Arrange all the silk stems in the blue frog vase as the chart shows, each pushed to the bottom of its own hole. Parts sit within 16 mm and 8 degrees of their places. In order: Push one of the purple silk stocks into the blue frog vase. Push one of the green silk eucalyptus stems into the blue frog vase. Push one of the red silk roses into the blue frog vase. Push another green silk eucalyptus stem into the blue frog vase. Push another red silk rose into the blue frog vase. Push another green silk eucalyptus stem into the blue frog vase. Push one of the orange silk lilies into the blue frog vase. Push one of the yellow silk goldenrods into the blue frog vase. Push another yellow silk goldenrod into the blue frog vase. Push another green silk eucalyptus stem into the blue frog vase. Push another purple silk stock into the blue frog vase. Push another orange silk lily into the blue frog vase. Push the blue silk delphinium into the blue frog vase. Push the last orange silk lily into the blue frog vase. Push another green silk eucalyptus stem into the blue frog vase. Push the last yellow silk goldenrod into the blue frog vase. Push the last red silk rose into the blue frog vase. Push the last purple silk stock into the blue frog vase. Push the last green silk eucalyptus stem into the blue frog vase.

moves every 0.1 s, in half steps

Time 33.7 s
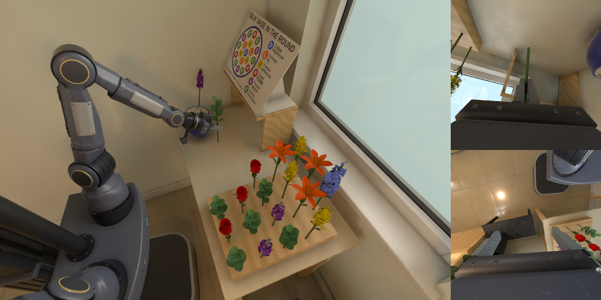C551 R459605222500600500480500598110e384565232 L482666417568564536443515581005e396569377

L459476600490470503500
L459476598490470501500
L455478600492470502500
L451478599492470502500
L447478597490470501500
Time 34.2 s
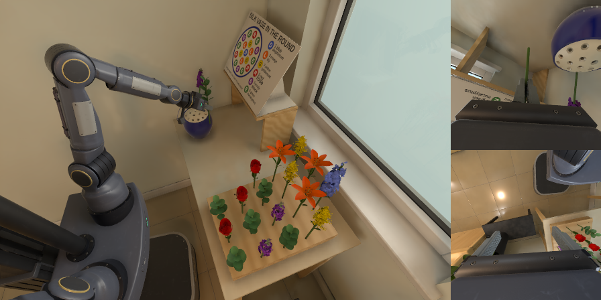C551 R459605222500600500480500598110e384565232 L470660444555570547423521560005e394568377

L445482593490470501500
L443486591492470502500
L441492589492470504500
L439500589492470504500
L437508587492470504500
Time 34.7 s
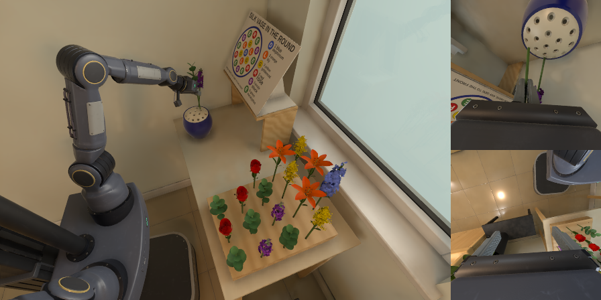C551 R459605222500600500480500598110e384565232 L455658469538575553409523534005e400570380

L437516583494470504500
L446524571496474504500
L457528556498480502500
L468526538498484502500
L479518523500490502500
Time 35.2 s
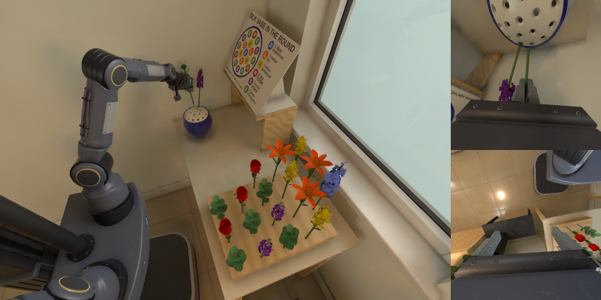C551 R459605222500600500480500598110e384565232 L443665485525578557403521514005e408577388

L487512515500494502500
hold
L496500500
hold
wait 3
L498496498
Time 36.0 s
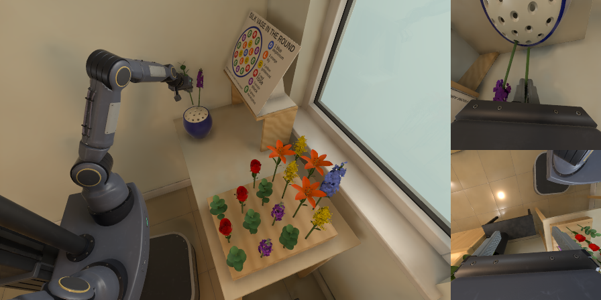C551 R459605222500600500480500598110e384565232 L442667487524579557403520512005e410579389

hold
hold
L498498498
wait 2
L498502496
L500504494
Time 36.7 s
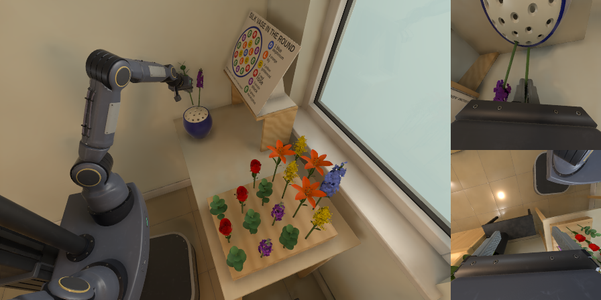C551 R459605222500600500480500598110e384565232 L442667486524579557403520512005e410579389

L500506494
L500508492
L500512492498500498500
L500514494494500498500
L498518494490500497500
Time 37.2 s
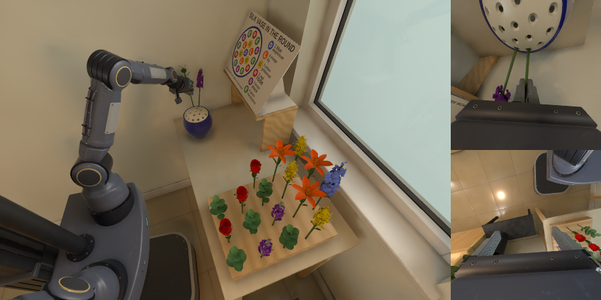C551 R459605222500600500480500598110e384565232 L442670485524580555403522512005e410579390

L500524492486500495500
L500528492486500495500
L501528490486500495500
L503522488
L503518486
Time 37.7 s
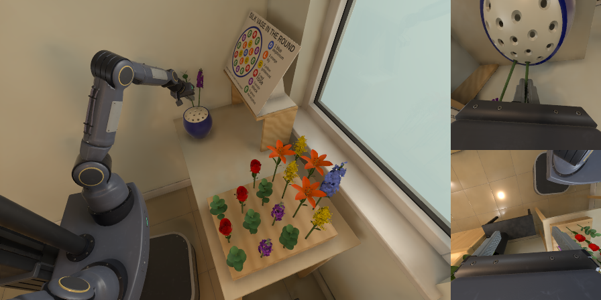C551 R459605222500600500480500598110e384565232 L444678482527584546404526509005e409582395

L501512488
L498508492
L500504494
L500502496
hold
hold
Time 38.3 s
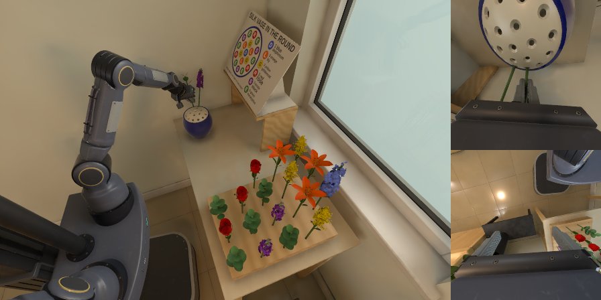C551 R459605222500600500480500598110e384565232 L444680481527584547404526509005e410582395

L498500498500500498516
L498498498
hold
hold
hold
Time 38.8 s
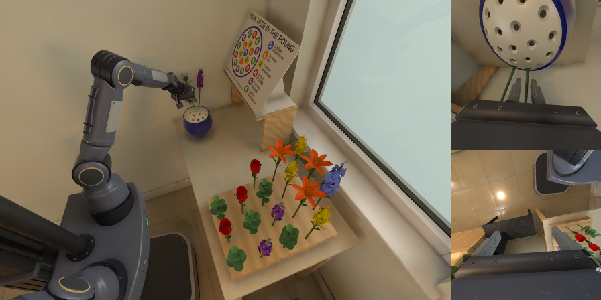C551 R459605222500600500480500598110e384565232 L444680481528584547404526509021e409582395

hold
L494492494
L493484484
L492472468500502500500
L494466454502504500500
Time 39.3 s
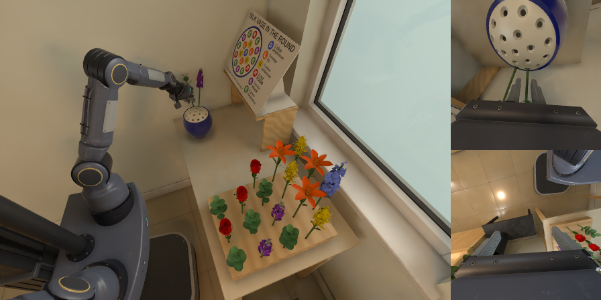C551 R459605222500600500480500598110e384565232 L443676476528584547404526510021e407579392

L507466438506512500500
L526472425508520498500
L543482416510524497500
L553492409514528497500
L557500409516530499500
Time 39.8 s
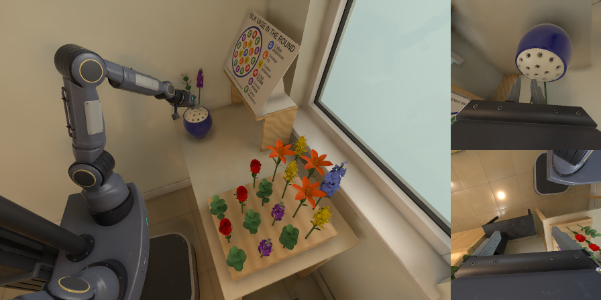C551 R459605222500600500480500598110e384565232 L453671454540578548409526533021e398570381

L559504411514532499500
L559510411514532499500
L559514409514532497500
L559516409514532497500
L557518413514532497500
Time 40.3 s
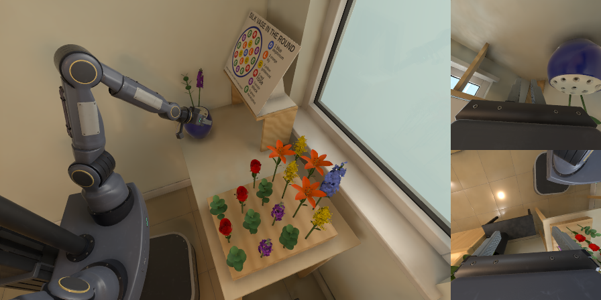C551 R459605222500600500480500598110e384565232 L469674430555571544424520562021e398569379

L557520409512532497500
L555520407512532497500
L553522409512532497500
L553524409512532495500
L553524407512534495500
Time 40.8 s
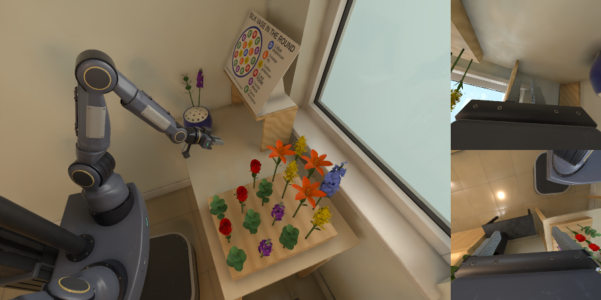C551 R459605222500600500480500598110e384565232 L485681405569564534447514584021e408573377

L553524407512534493500
L551524409510534493500
L549526407510534493500
L549524408511534491500
L549524408511534491500
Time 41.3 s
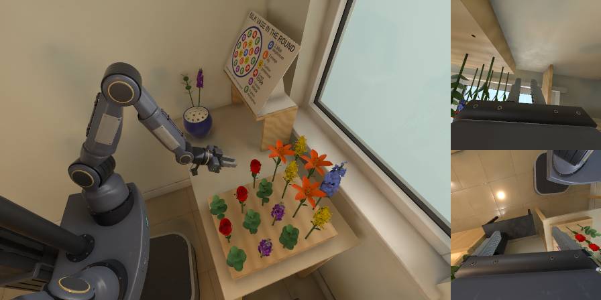C551 R459605222500600500480500598110e384565232 L499688379581556516477506597021e424581373

L545524416510532493500
L540522424508530492500
L534518436506524492500
L525512451504516494500
L516508467502512496500
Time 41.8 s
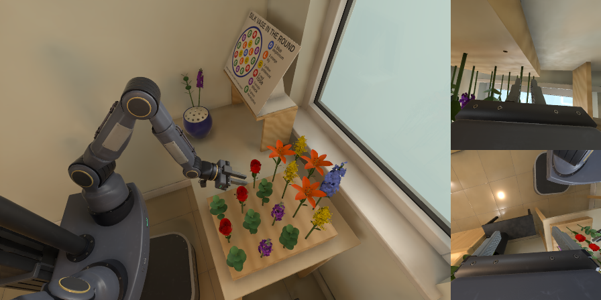C551 R459605222500600500480500598110e384565232 L509693362586550501499501600021e435589368

L509506480502508498500
L502502492
hold
hold
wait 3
L498500504
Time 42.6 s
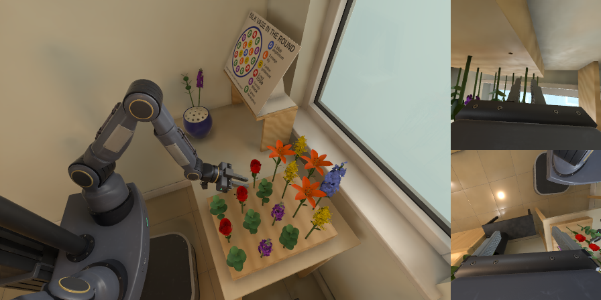C551 R459605222500600500480500598110e384565232 L510694360587550499501500600021e436590367

hold
hold
hold
L504502500
L512506503
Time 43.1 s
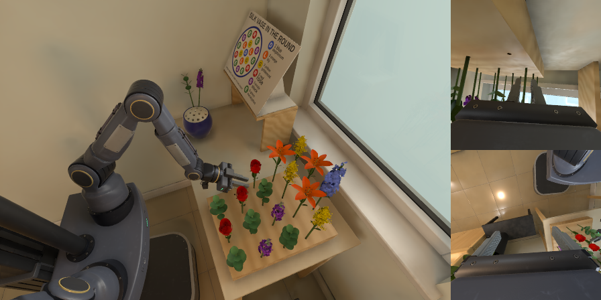C551 R459605222500600500480500598110e384565232 L511695360587550499501500600021e437591367

L524512503
L532516502
L534512500
L530506500500500500479
L520502499
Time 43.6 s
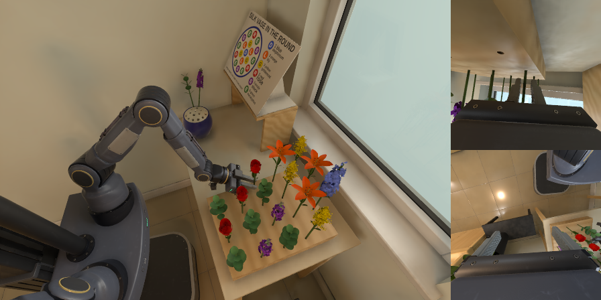C551 R459605222500600500480500598110e384565232 L519698361587550499501500600021e441595367

L512500501
L504498500
hold
hold
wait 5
L500488502
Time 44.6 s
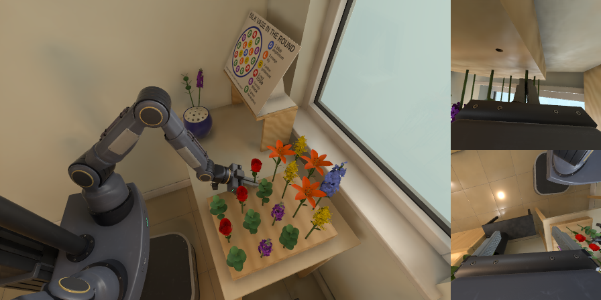C551 R459605222500600500480500598110e384565232 L520698360586550499501500600005e441596367

L500476502
L500458502
L500442502
L498440502
L498446502
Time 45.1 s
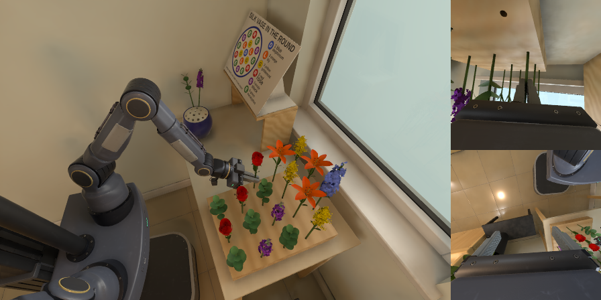C551 R459605222500600500480500598110e384565232 L520687361587550499501500600005e434588367

L496458508
L491468520500498504500
L482474541500494506500
L475476561499490510500
L468478580499486514500
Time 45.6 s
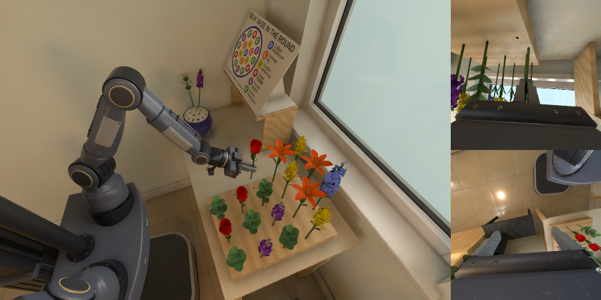C551 R459605222500600500480500598110e384565232 L517678369584554503497500600005e425581370

L463482592499484516500
L461484600501484516500
L461484598501484516500
L460484602499482516500
L461486600499484516500
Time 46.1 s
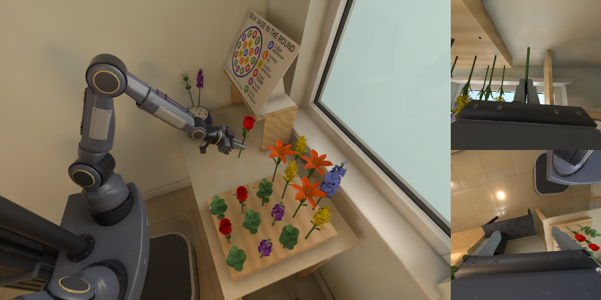C551 R459605222500600500480500598110e384565232 L507674395574566515482499598005e414576378

L460488602501484516500
L461488598501484516500
L461486598501482516500
L461486596499482516500
L459488598499484516500
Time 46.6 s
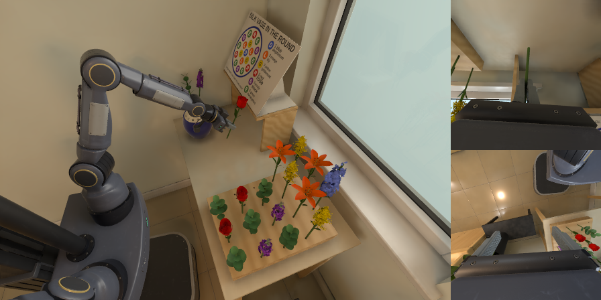C551 R459605222500600500480500598110e384565232 L497671422560576525467495594005e407575384

L457488600501484516500
L457490598501484516500
L457490596501484514500
L455492596501484514500
L455492594501484514500
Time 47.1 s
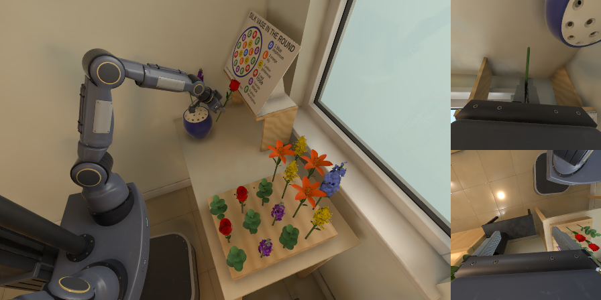C551 R459605222500600500480500598110e384565232 L485668449544584533455489589005e407578389

L455494590501484512500
L460498578501488510500
L467500562502492508500
L473500547500494506500
L482500533500494504500
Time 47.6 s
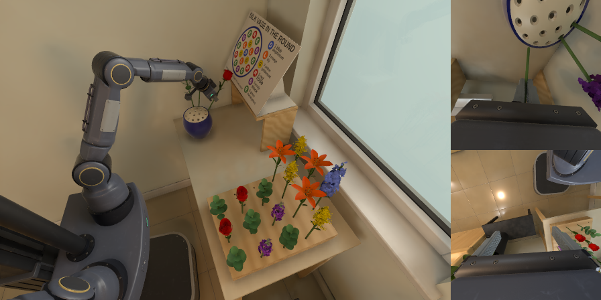C551 R459605222500600500480500598110e384565232 L476668469532587537447484583005e409582396

L489498519502496502500
L494498508
hold
L498498498500500500500
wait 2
L498500498
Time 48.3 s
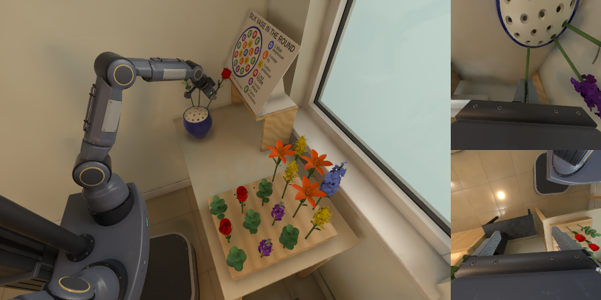C551 R459605222500600500480500598110e384565232 L474668472530587538446483582005e410583396

L496504496
L494506494
L492506496
L490508497
L490512495
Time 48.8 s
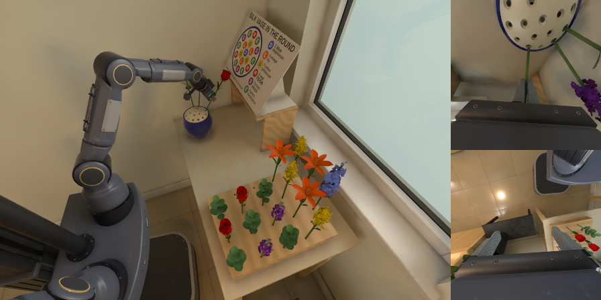C551 R459605222500600500480500598110e384565232 L473670471530587538446483582005e409583396

L488516495
L484520495
L482522493
L482522493
L484520495
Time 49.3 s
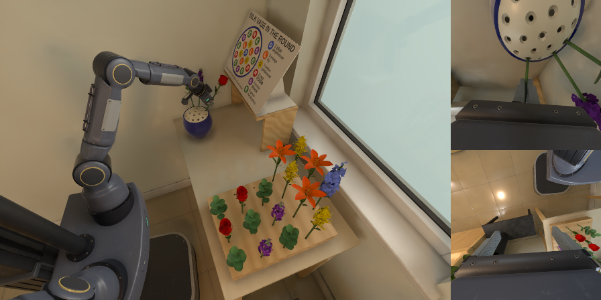C551 R459605222500600500480500598110e384565232 L470676470530587538446483582005e408583397

L486516495
L488512495
L490508495
L494506498
L496502498
